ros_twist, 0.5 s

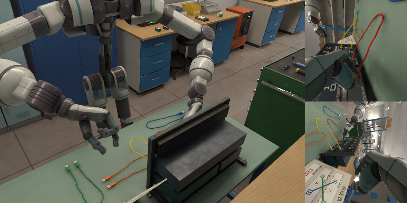R 671 -401 1126, 76 4 -65, -1 100 5, 13, tips 21 34 153, 23 82 155, 9 54 92. L 627 150 839, 78 -8 -62, 0 99 -12, 1, tips 22 -42 153, 25 -72 155, 9 -56 79. Base. Camera 1205 -675 1710, -63 54 -57, 63 78 4

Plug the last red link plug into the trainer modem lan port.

right_twist: {linear: {x: 0.000, y: 0.000, z: 0.000}, angular: {x: 0.00, y: 0.00, z: 0.00}}
right_gripper: {position: 0.013}
right_thumb: {thumb_x: 0.000, thumb_y: 0.000, thumb_z: 0.000}
right_index: {index_x: 0.000, index_y: 0.000, index_z: 0.000}
right_middle: {middle_x: 0.000, middle_y: 0.000, middle_z: 0.000}
left_twist: {linear: {x: 0.011, y: 0.000, z: 0.004}, angular: {x: 0.00, y: -0.02, z: -0.11}}
left_gripper: {position: 0.000}
left_thumb: {thumb_x: 0.000, thumb_y: 0.000, thumb_z: 0.000}
left_index: {index_x: 0.000, index_y: 0.000, index_z: 0.000}
left_middle: {middle_x: 0.000, middle_y: 0.000, middle_z: 0.000}
cmd_vel: {linear: {x: 0.000, y: 0.000}, angular: {z: 0.000}}
